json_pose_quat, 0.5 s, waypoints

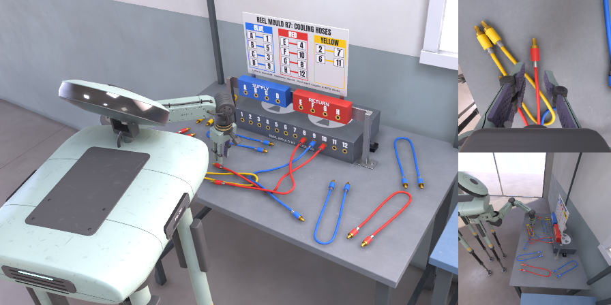R 688 6 79, 9 18 -98, 88 -47 -1, 30. Base. Camera -674 -620 1210, 73 32 -60, 32 -94 -11
{"arm": {"position": [0.688, 0.006, 0.079], "rotation": [0.055, -0.854, -0.510, -0.086], "gripper": 0.030}, "base": [0.000, 0.000, 0.000]}

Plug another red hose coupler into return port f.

{"arm": {"position": [0.698, 0.025, 0.077], "rotation": [0.057, -0.838, -0.536, -0.085]}}
